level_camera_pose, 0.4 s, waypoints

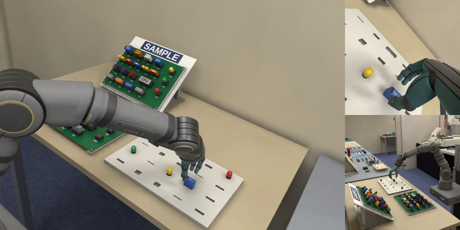R 124 537 590, 0 100 0, 58 0 81, 35, tips 12 16 104, 20 63 106, 5 63 105. Base. Camera 581, 7 52 85, 99 -14 0
R531634398500600500558500581035t500500500i500500500m500500500 B500500500

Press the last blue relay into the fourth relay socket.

R532635396500600500558500581035t500499499i500501499m501501500
